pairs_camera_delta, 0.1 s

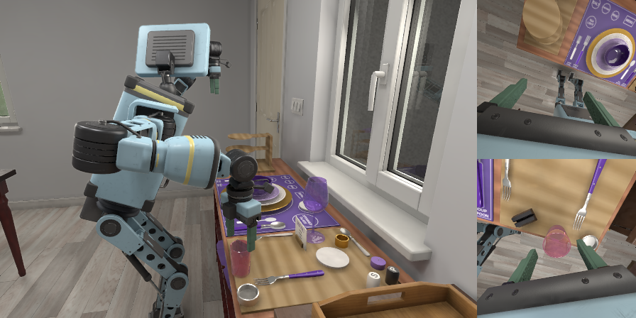R 5 214 706, 1 96 29, 62 22 -75, 77. L -125 -354 1374, 1 96 28, 28 27 -92, 110. Base. Camera 524, -1 -96 -29

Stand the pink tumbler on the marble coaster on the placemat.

R: position x=+1 y=+22 z=+7 | base forward=+0 left=+0 turn_left=+0.0
